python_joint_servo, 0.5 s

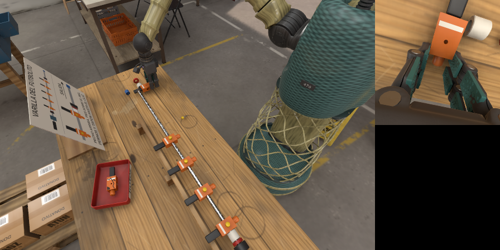R joints 159 50 -12 106 125 49 18, 599 -612 35, -1 0 -100, -20 -98 0, 33. Torso joints 565. Base. Camera 983 158 734, -38 -48 -79, -75 66 -4
arm.servo_j([2.768, 0.871, -0.212, 1.857, 2.183, 0.863, 0.312])
arm.gripper.move(0.033)
torso.move(0.565)
base.move(0.000, 0.000, 0.000)

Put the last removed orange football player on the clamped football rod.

arm.servo_j([2.755, 0.836, -0.125, 1.782, 2.235, 0.926, 0.288])
arm.gripper.move(0.000)
